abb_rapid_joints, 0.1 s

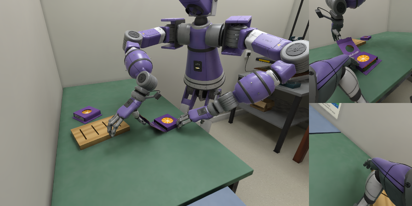R joints 110 15 -116 74 -126 64 -80, 626 -71 72, 0 0 -100, 92 -38 0, 96, tips 15 -29 112, 21 124 113, 4 124 114, -13 125 110. L joints 103 57 -128 113 -53 5 147, 352 97 21, -27 -37 -89, -70 71 -9, 96, tips 15 19 119, 22 -113 119, 4 -113 121, -12 -114 118. Torso joints 455. Base. Camera 1069 348 491, -75 -49 -44, -55 84 0
T_ROB_R: MoveAbsJ [110.4,15.3,-116.3,74.1,-126.2,63.6,-80.1], vmax, fine, tool0;
T_ROB_R: g_MoveTo 96.0;
T_ROB_R: Set_thumb [15.1,-29.2,112.4];
T_ROB_R: Set_index [21.4,123.8,112.7];
T_ROB_R: Set_middle [4.4,124.0,113.5];
T_ROB_R: Set_ring [-12.9,124.9,109.7];
T_ROB_L: MoveAbsJ [102.9,57.3,-128.3,113.2,-52.8,4.9,147.0], vmax, fine, tool0;
T_ROB_L: g_MoveTo 96.0;
T_ROB_L: Set_thumb [15.2,19.2,119.3];
T_ROB_L: Set_index [21.8,-113.2,119.3];
T_ROB_L: Set_middle [4.0,-113.4,121.3];
T_ROB_L: Set_ring [-12.3,-113.8,117.6];
Set_torso [455.3];
Set_base [0.0,0.0,0.0];

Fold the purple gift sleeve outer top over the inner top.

T_ROB_R: MoveAbsJ [112.8,17.5,-115.0,82.3,-123.7,67.2,-78.8], vmax, fine, tool0;
T_ROB_R: Set_thumb [15.0,-30.6,111.4];
T_ROB_L: MoveAbsJ [104.9,55.4,-131.0,112.4,-52.5,4.7,148.6], vmax, fine, tool0;
T_ROB_L: Set_thumb [14.7,19.7,119.0];
T_ROB_L: Set_index [18.1,-110.2,120.2];
T_ROB_L: Set_middle [4.0,-113.7,121.1];
T_ROB_L: Set_ring [-12.4,-113.7,117.6];
Set_base [-0.1,0.2,0.0];
